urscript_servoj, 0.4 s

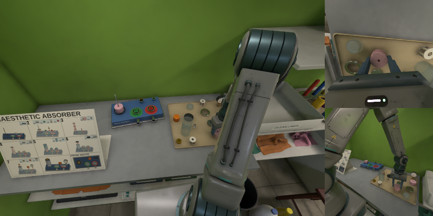R joints 28 32 -6 123 8 25 -47, 412 -225 42, 0 0 -100, -13 99 0, 49. Torso joints 592. Base. Camera 3 138 723, 67 -10 -73, -15 -99 0
servoj([0.4873, 0.5541, -0.0985, 2.1447, 0.1311, 0.4448, -0.8180])
rq_move(142)
set_torso([0.592])
set_base([0.000, 0.000, 0.0000])

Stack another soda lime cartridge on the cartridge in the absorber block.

servoj([0.3635, 0.3822, -0.1311, 2.1376, 0.0903, 0.6237, -0.6872])
rq_move(165)
set_base([0.000, 0.000, 0.0003])
